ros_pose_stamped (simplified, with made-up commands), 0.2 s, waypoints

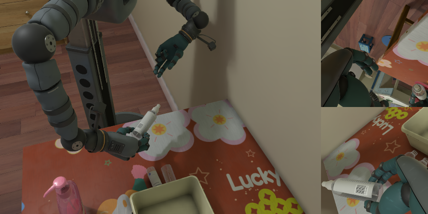R 246 -352 801, 7 84 -54, 95 -23 -23, 27, tips 13 25 124, 23 68 125, 5 66 125, -10 43 56, -22 42 51. L 261 -100 859, -15 -98 -15, 66 -21 72, 58, tips 15 -11 124, 24 -84 125, 6 -83 125, -10 -40 66, -21 -39 60. Camera 454 -851 1490, -18 66 -73, 96 27 0
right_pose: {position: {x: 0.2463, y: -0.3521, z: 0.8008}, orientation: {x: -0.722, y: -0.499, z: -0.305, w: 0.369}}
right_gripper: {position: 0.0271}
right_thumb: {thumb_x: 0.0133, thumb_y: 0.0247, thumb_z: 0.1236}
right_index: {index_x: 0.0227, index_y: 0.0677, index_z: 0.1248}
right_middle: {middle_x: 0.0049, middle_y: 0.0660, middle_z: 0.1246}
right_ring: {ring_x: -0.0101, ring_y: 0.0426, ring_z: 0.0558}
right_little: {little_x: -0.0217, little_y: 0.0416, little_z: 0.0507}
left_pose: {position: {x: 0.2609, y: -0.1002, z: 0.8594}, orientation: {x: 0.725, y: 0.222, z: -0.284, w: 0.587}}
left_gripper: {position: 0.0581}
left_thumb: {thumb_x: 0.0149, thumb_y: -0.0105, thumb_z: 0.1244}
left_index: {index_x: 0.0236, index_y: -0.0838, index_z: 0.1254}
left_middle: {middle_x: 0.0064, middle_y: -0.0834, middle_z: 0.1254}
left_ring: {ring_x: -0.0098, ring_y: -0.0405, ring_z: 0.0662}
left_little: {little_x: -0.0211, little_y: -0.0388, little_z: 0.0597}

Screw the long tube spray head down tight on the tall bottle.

right_pose: {position: {x: 0.2419, y: -0.3741, z: 0.7708}, orientation: {x: -0.741, y: -0.500, z: -0.338, w: 0.294}}
right_gripper: {position: 0.0128}
right_thumb: {thumb_x: 0.0203, thumb_y: 0.0647, thumb_z: 0.1056}
right_index: {index_x: 0.0204, index_y: 0.0451, index_z: 0.1159}
right_middle: {middle_x: 0.0049, middle_y: 0.0480, middle_z: 0.1156}
right_ring: {ring_x: -0.0102, ring_y: 0.0429, ring_z: 0.0555}
right_little: {little_x: -0.0213, little_y: 0.0416, little_z: 0.0507}
left_pose: {position: {x: 0.2610, y: -0.1014, z: 0.8598}, orientation: {x: 0.724, y: 0.224, z: -0.286, w: 0.587}}
left_gripper: {position: 0.0598}
left_thumb: {thumb_x: 0.0150, thumb_y: -0.0095, thumb_z: 0.1243}
left_index: {index_x: 0.0235, index_y: -0.0845, index_z: 0.1254}
left_middle: {middle_x: 0.0063, middle_y: -0.0842, middle_z: 0.1254}
left_ring: {ring_x: -0.0098, ring_y: -0.0405, ring_z: 0.0658}
left_little: {little_x: -0.0209, little_y: -0.0387, little_z: 0.0597}
